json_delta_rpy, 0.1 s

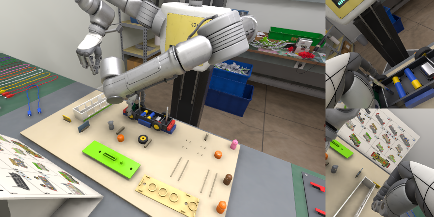R 472 -264 185, 0 0 -100, 100 0 0, 0, tips 17 41 134, 19 54 135, 7 47 73, -11 45 65. L 453 -64 62, 1 0 -100, 100 6 1, 55, tips 11 -3 134, 17 -100 136, 7 -48 68, -12 -46 60. Base. Camera 943 293 505, -73 -35 -59, -47 88 6

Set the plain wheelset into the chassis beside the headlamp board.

{"left": {"position": {"x": -0.6, "y": -0.7, "z": -0.7}, "grip": 0.38}}
